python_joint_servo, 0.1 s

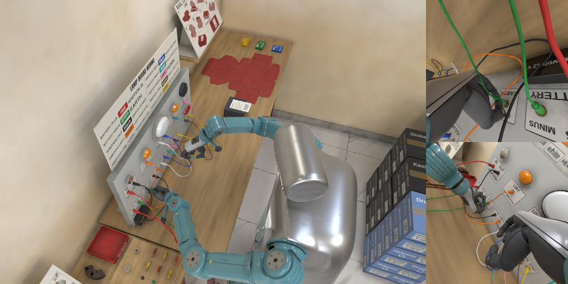R joints 47 43 -36 114 49 -82 22, 506 -207 193, 0 0 -100, 92 40 0, 12, tips 18 28 107, 18 66 107, 6 43 74. L joints 60 7 -80 63 4 -26 -68, 661 -41 101, 100 -9 -2, 7 70 71, 1, tips 18 -35 106, 19 -57 109, 6 -45 62. Torso joints 351. Base. Camera 157 573 1329, 20 -61 -77, -95 -32 0
right.servo_j([0.827, 0.751, -0.621, 1.987, 0.857, -1.438, 0.378])
right.gripper.move(0.012)
right.move_thumb(0.018, 0.028, 0.107)
right.move_index(0.018, 0.066, 0.107)
right.move_middle(0.006, 0.043, 0.074)
left.servo_j([1.051, 0.121, -1.400, 1.091, 0.067, -0.449, -1.185])
left.gripper.move(0.001)
left.move_thumb(0.018, -0.035, 0.106)
left.move_index(0.019, -0.057, 0.109)
left.move_middle(0.006, -0.045, 0.062)
torso.move(0.351)
base.move(0.000, 0.000, 0.000)

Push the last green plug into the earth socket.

right.servo_j([0.828, 0.750, -0.621, 1.983, 0.857, -1.436, 0.376])
right.gripper.move(0.013)
right.move_index(0.017, 0.066, 0.107)
left.servo_j([1.061, 0.108, -1.406, 1.051, 0.083, -0.424, -1.190])
left.gripper.move(0.000)
left.move_thumb(0.020, -0.054, 0.094)
left.move_index(0.023, -0.037, 0.094)
